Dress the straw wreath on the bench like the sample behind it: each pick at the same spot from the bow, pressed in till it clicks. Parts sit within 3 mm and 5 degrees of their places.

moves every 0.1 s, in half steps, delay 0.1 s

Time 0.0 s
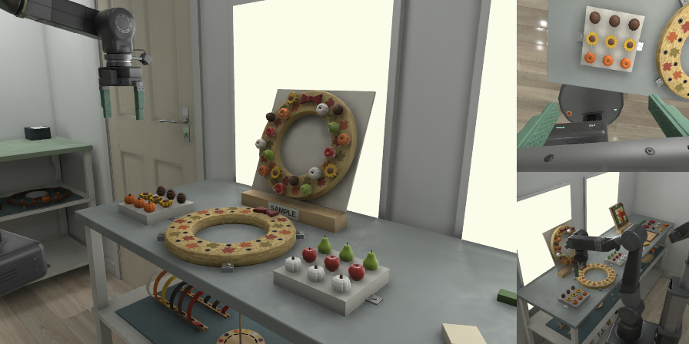C513 R411528513500600500587500451110e342439458

hold
B499496500
B496485500
B492471500
B489459500
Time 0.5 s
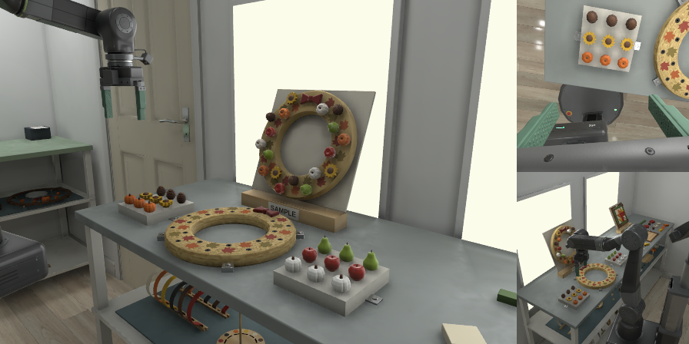C513 R413528510500600500587500451110e344439456

B486450500
B485444501
B485443501
B486447500
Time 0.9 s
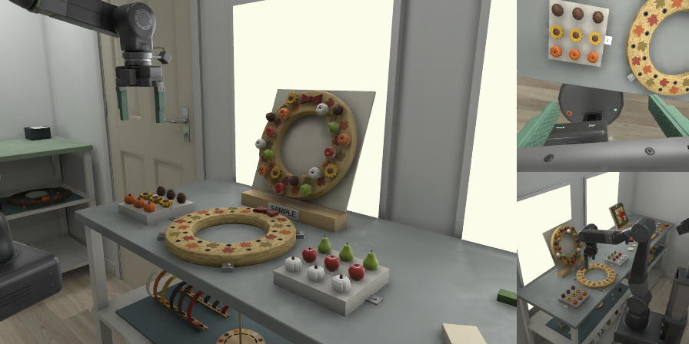C513 R430528493500600500587500451110e360439441

R498500500 B488455500
B491466500
B494479500
B498492500
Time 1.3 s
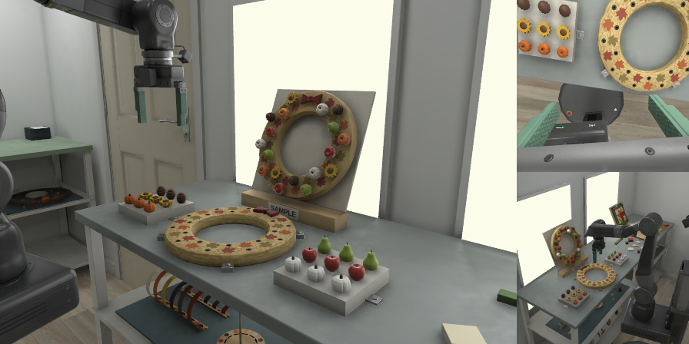C513 R444528480500600500587500451110e375439427

hold
hold
hold
hold
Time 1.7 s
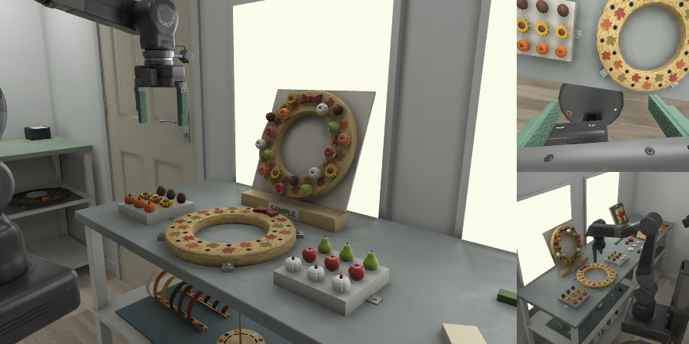C513 R444528480500600500587500451110e376439425

hold
hold
R496502502500502500460
R487516513500514500460
R476532528500528500460
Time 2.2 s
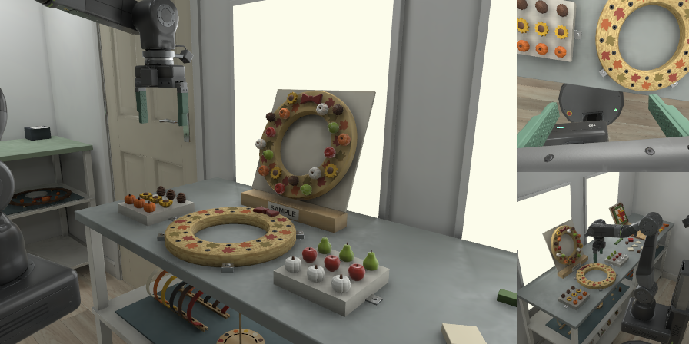C513 R444528480500600500587500450110e376439425

R464548543500534500500
R455560556500536500460
R451566561500536500464
R449570561500534500500
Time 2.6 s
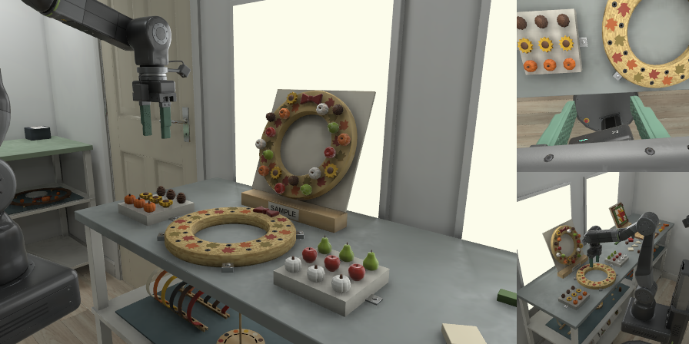C513 R437538489500600500572500431058e378439430

R447570561502534500500
R449570563502536500500
R451572559502536500500
R455576554502534500500
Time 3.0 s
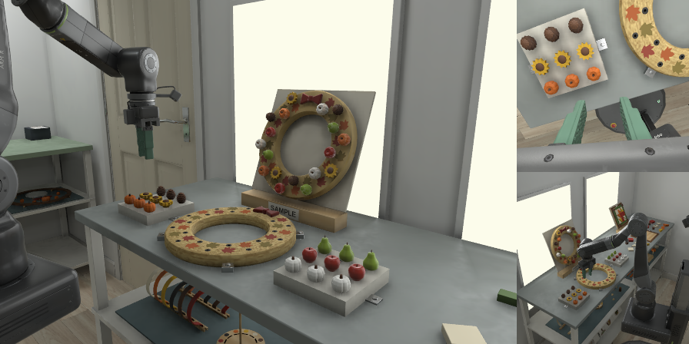C513 R426554503500600499552499414040e381441442

R462580548502534500500
R469580537500536500500
R480568522500536500500
R491550509502532500500
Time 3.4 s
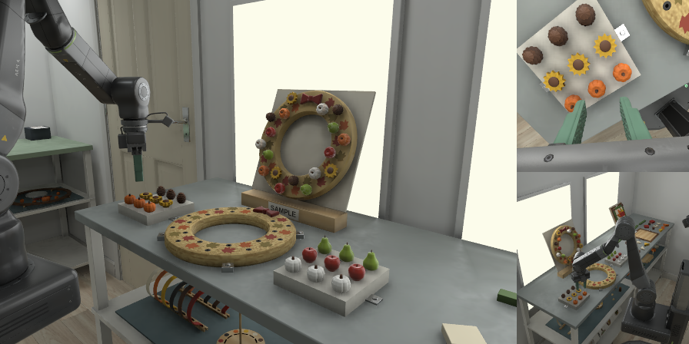C513 R417571513501600499527499404040e383447459

R498524502502520502500
R500506498
hold
hold
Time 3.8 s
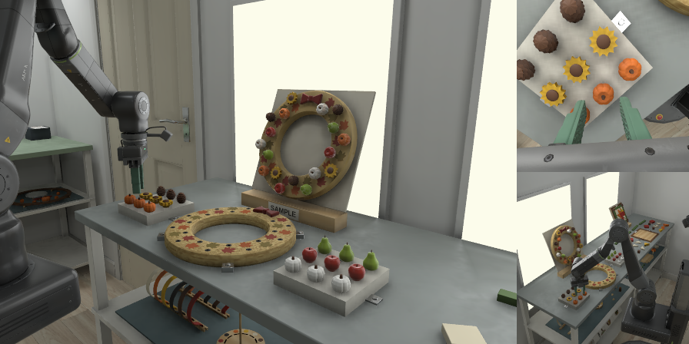C513 R416578515500600499511499401040e384449464

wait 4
R498498498
hold
R500498498
hold
R500508498
R500526498
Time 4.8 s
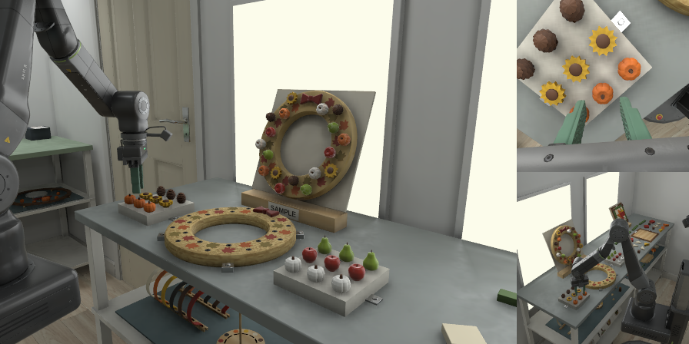C513 R416578514500600500512500401040e384449464

R502538498
R502542498
R500534498
R498520498
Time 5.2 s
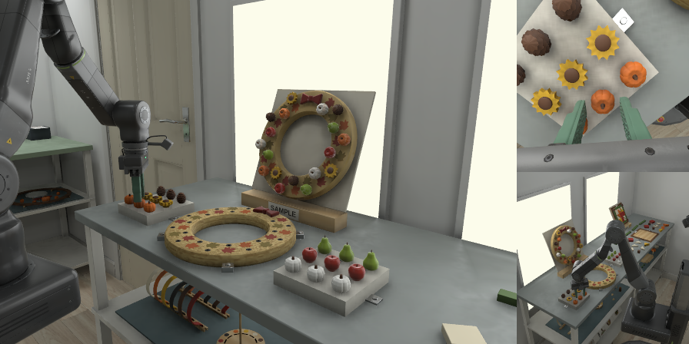C513 R416585514500600500512500401040e386452469

R498508498
hold
hold
R500498498500500500478
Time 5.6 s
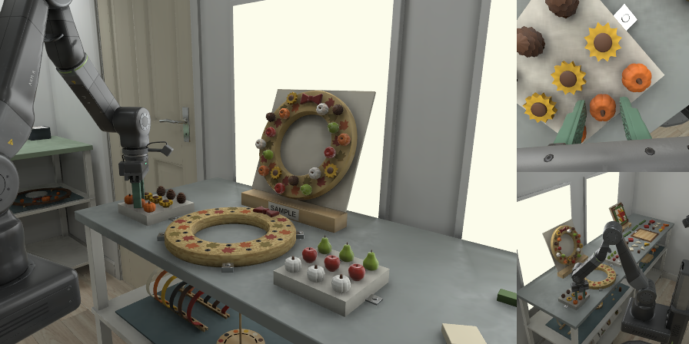C513 R416588514500600499512500401040e386453472

hold
hold
hold
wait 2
R500496498500500500490
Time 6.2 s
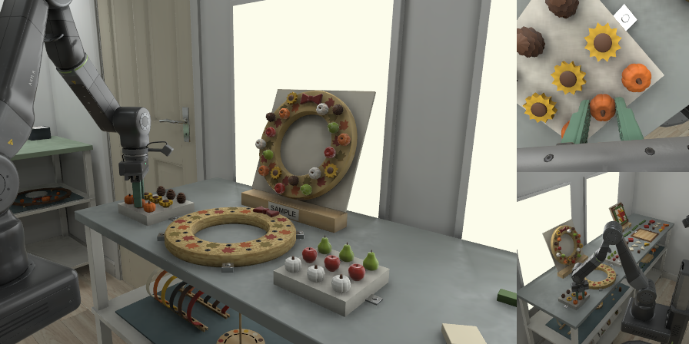C513 R416588514500600499512500401029e386453472

R500476498500500500490
R502452496502500498490
R509440485
R520442472500500500500
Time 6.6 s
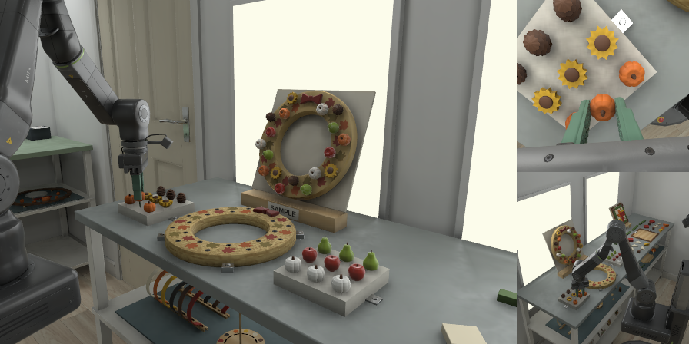C513 R417582514501600500512500401029e385451467

R540458450
R556476429
R561490420
R563498418
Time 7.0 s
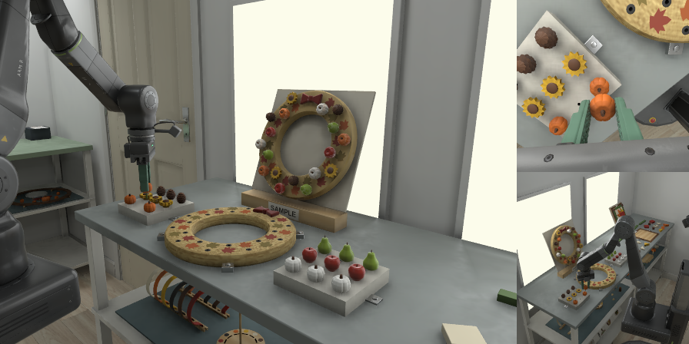C513 R426574502500600500512500401029e386446456

R563500418
R563500420
R560502424
R554506429
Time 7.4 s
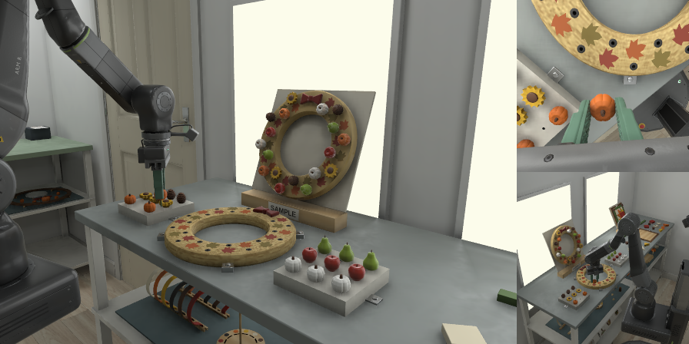C513 R440574485500600500512500401029e392445449

R541514446
R525522468
R511516485
hold
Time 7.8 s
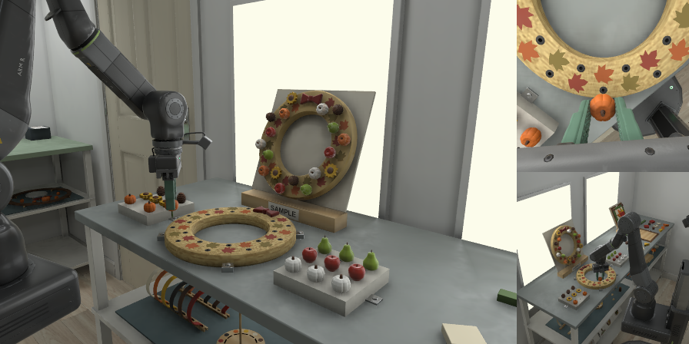C513 R448577474500600500512500401029e398445447

hold
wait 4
R498500502
hold
hold
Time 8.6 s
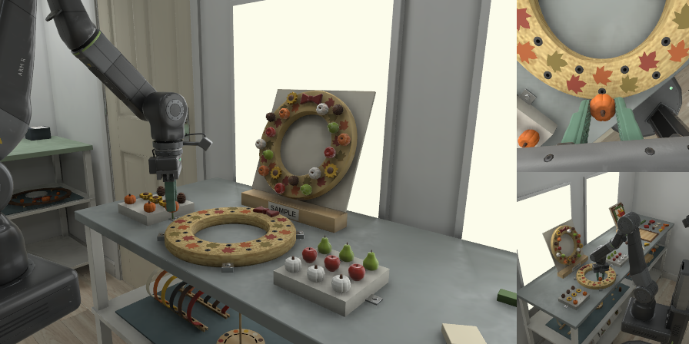C513 R448578474500600500512500401029e398446447

hold
R498516498
R498534498
R500538500
R500534500
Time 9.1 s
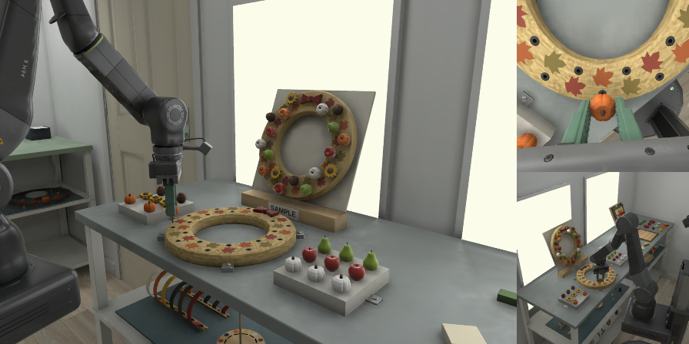C513 R448581475500600500512500401029e401447450

R498532500
R498530498
R498520498
R500516500
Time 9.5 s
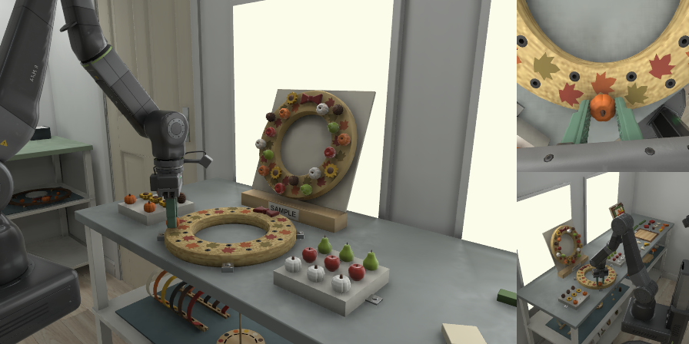C513 R448588475500600500511500401029e405450454

hold
hold
R500506500
R500496500
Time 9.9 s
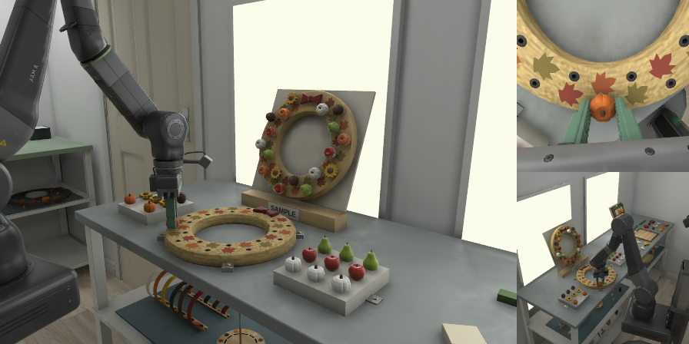C513 R448588475500600500511500401029e405450454

R500494498
hold
hold
R500494500500500500511
hold
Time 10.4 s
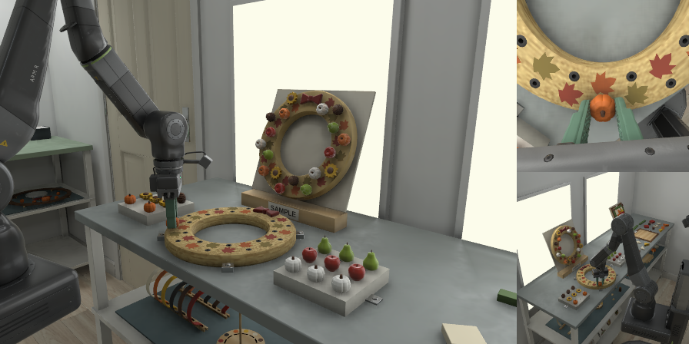C513 R448588475500600500511500401029e405450454

hold
hold
hold
hold
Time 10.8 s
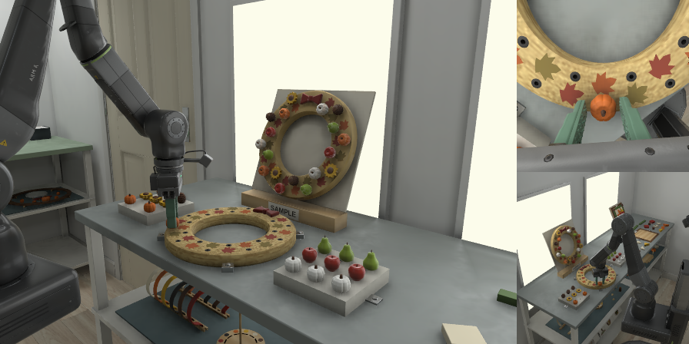C513 R448587475500600500511500401040e404450454

R498486498
R498464498
R493458513500500500507
R481470536500502500500
R469486561500504500500
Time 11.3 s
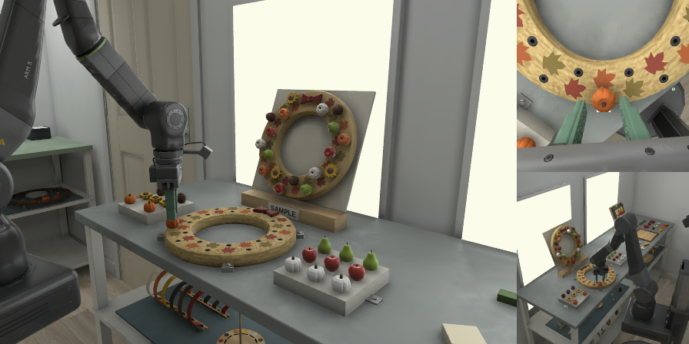C513 R447582476500600500511500401040e401447450

R461494580500504500500
R458498590500504500500
R456500592500504500500
R456500590500506502500
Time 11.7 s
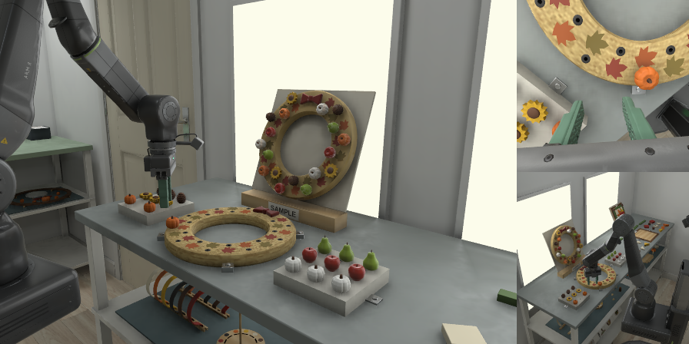C513 R440580492501600500508500400047e396448456

R456500590
R458500588502504500500
R459504584502506500500
R466510569
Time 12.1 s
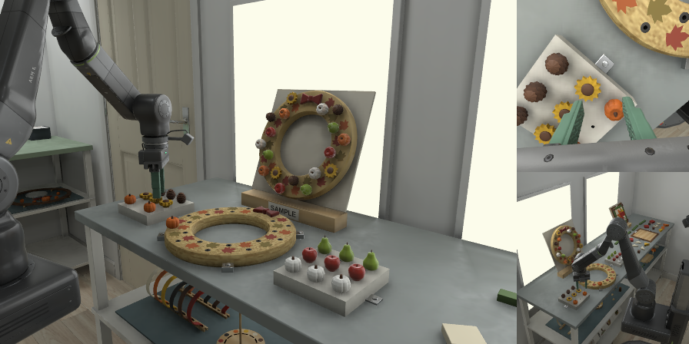C513 R430580512500600499505499400047e392451466

R478518546
R488516523
R495506509
hold
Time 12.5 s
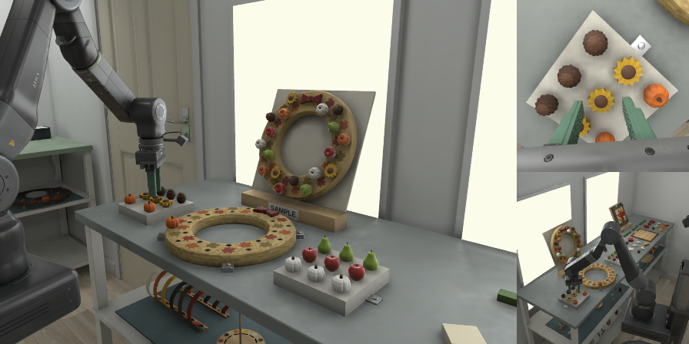C513 R425583524500600500503500400047e390455473

hold
hold
hold
R502500496
hold
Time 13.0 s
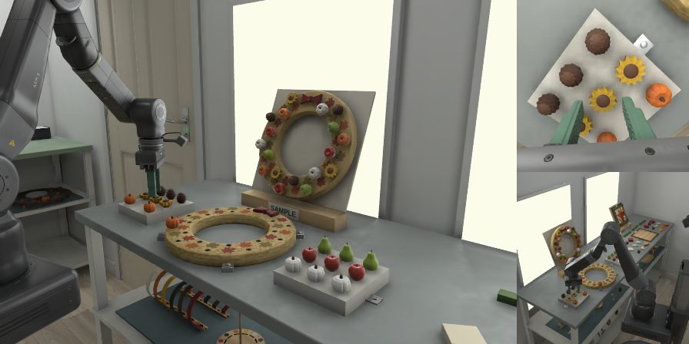C513 R425583524500600500503500400047e390455474

hold
hold
R500514498
R498528498
R498524498
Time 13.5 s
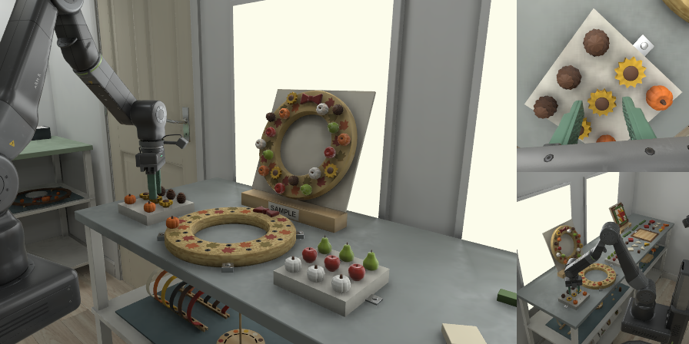C513 R425586524500600500503500400047e390456474

R500512498
hold
hold
R500498498500500500479
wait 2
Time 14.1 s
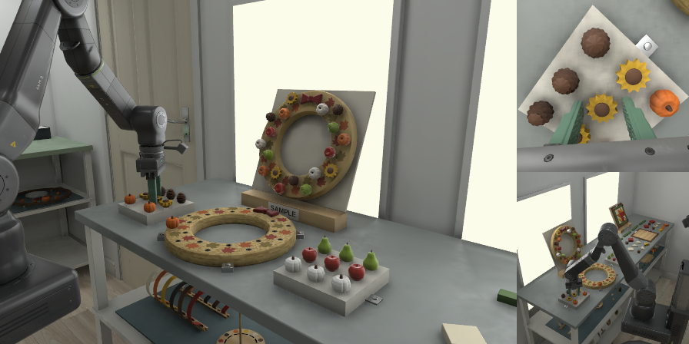C513 R425588524500600500503500400047e391457477

hold
hold
hold
R498496500500500500490
R498476500
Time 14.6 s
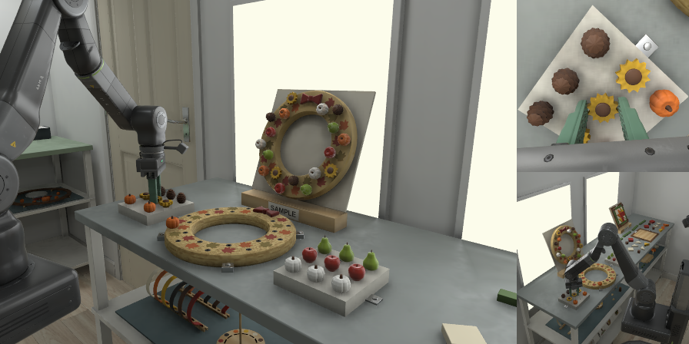C513 R425588524500600500503500400036e391457477

R502452496
R508438481
R519440464
R533460437
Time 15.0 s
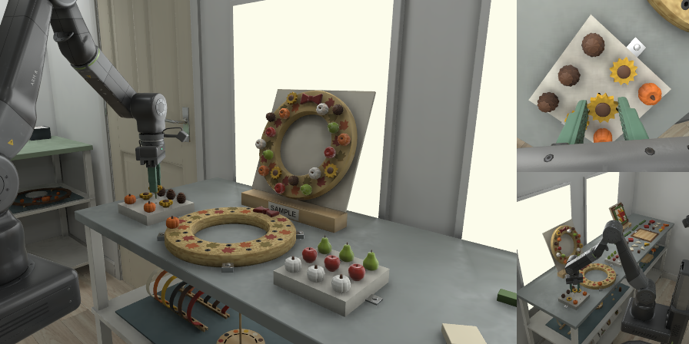C513 R426578521500600500503500400036e390453471

R545480416
R550492405
R552496405
R552500405
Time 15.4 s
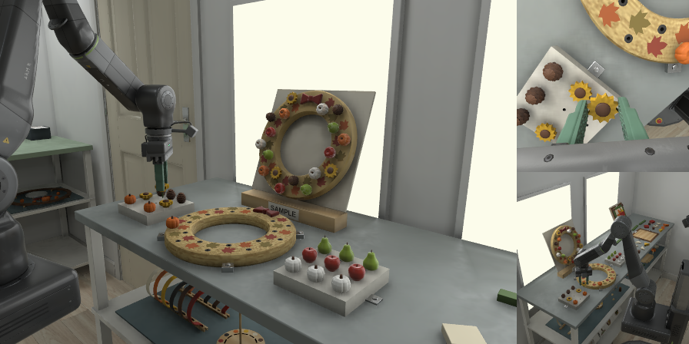C513 R436574503499600500503500400036e392448459

R552500405
R552498405
R550500405
R548504407
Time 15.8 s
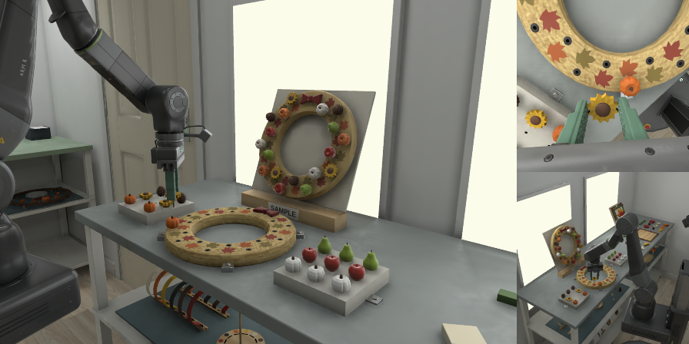C513 R448574483499600500503500400036e396446450

R545510416
R533520441
R517528466
R507520485
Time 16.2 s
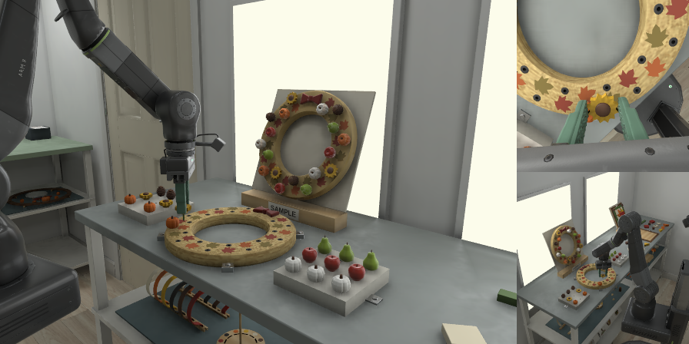C513 R456577467499600500503500400036e402446445

hold
hold
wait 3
R498500500
R496500502
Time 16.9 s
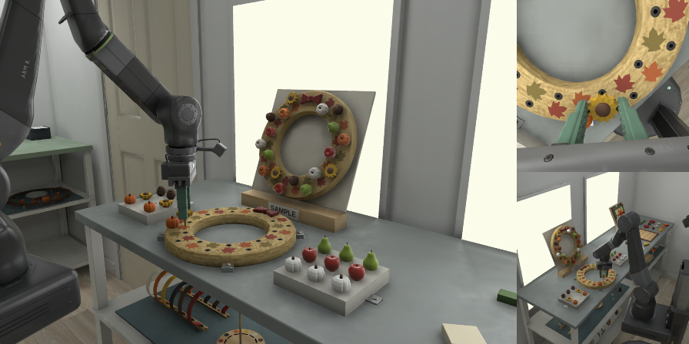C513 R457579466500600500503500400036e404447445

hold
R498498500
hold
R500500498
R500510498
R500522498
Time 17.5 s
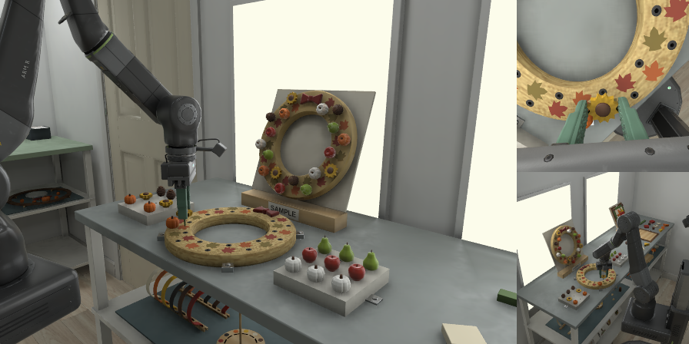C513 R457579466500600500503500400036e404447446

R500528500
R500532500
R498532500
R498530498
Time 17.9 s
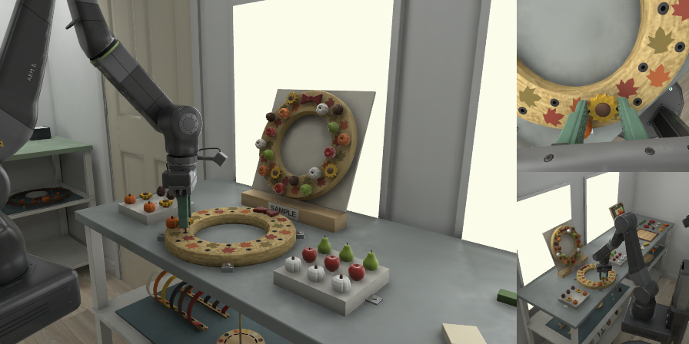C513 R457585466500600500503500400036e409450449

R498520498
hold
R500506498
R500498498
